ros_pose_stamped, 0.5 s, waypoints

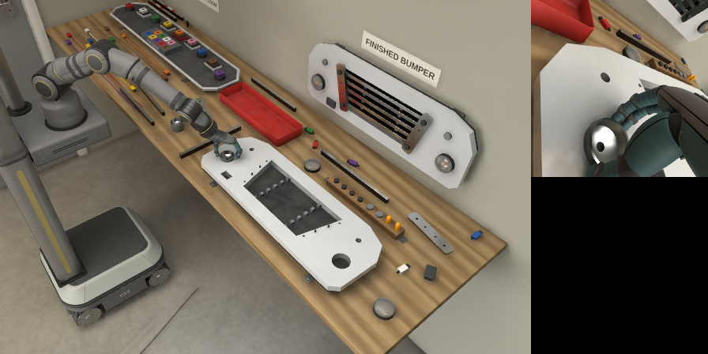R 433 -485 64, 0 0 -100, 73 -68 0, 51, tips 14 5 105, 20 68 105, 5 68 105. Base. Camera -191 -1543 1162, 42 57 -70, 80 -60 0
pose: {position: {x: 0.4333, y: -0.4847, z: 0.0638}, orientation: {x: -0.917, y: -0.398, z: -0.002, w: 0.001}}
gripper: {position: 0.0505}
thumb: {thumb_x: 0.0138, thumb_y: 0.0051, thumb_z: 0.1046}
index: {index_x: 0.0204, index_y: 0.0684, index_z: 0.1052}
middle: {middle_x: 0.0054, middle_y: 0.0681, middle_z: 0.1048}
base: {forward: 0.0000, left: 0.0000, turn_left: 0.000}

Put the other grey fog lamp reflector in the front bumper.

pose: {position: {x: 0.4230, y: -0.4237, z: 0.1010}, orientation: {x: -0.869, y: -0.495, z: -0.003, w: 0.002}}
gripper: {position: 0.0681}
thumb: {thumb_x: 0.0130, thumb_y: -0.0020, thumb_z: 0.1046}
index: {index_x: 0.0205, index_y: 0.0796, index_z: 0.1053}
middle: {middle_x: 0.0054, middle_y: 0.0794, middle_z: 0.1048}
base: {forward: 0.0000, left: 0.0002, turn_left: 0.000}
